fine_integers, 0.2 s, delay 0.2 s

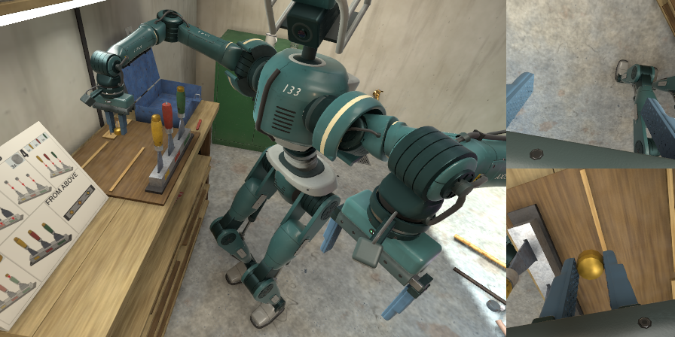R 477 -306 969, 0 0 -100, 73 -69 1, 26. L 310 471 1123, 0 0 -100, 0 -100 0, 110. Base. Camera 608 551 1481, -50 -61 -61, -83 55 13
47674,-30627,96867,28798,12423,23,2631,30996,47064,112277,31411,-13,10,11000,0,0,0

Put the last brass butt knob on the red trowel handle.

45142,-31282,101164,26471,16875,-52,0,30994,47084,112272,31408,-16,13,11000,-13,-6,0
